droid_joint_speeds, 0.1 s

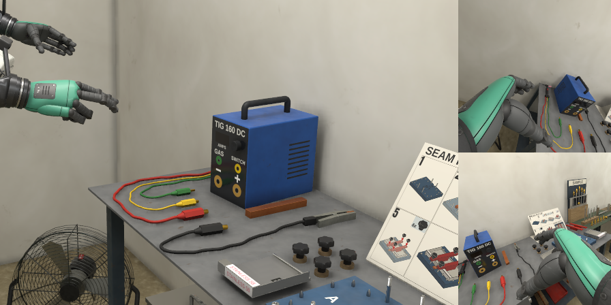R joints 16 67 81 125 87 -95 62, 382 -430 341, 66 46 -59, 71 -62 32, 96, tips 15 -12 123, 23 106 124, 6 106 125, -9 40 68, -21 38 63. L joints 121 75 -29 132 93 -92 115, 410 185 380, 49 -72 -49, -83 -56 -2, 96, tips 15 12 123, 21 -106 124, 4 -106 125, -13 -107 122, -28 -104 102. Torso joints 90. Base. Camera 143 -1715 663, 38 88 -30, 92 -39 4

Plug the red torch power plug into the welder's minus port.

[-0.03, -0.06, -0.07, 0.05, -0.05, 0.08, 0.00, 0.00, 0.001, 0.019, 0.005, 0.005, -0.035, 0.005, 0.005, -0.020, 0.000, -0.005, 0.009, -0.019, 0.000, 0.000, 0.000, 0.00, 0.00, 0.00, 0.00, 0.00, 0.00, 0.00, 0.00, 0.000, 0.000, 0.000, 0.000, 0.000, 0.000, 0.000, 0.000, 0.000, 0.000, 0.000, 0.000, 0.000, 0.000, 0.000, 0.000, 0.000, 0.000, 0.00]
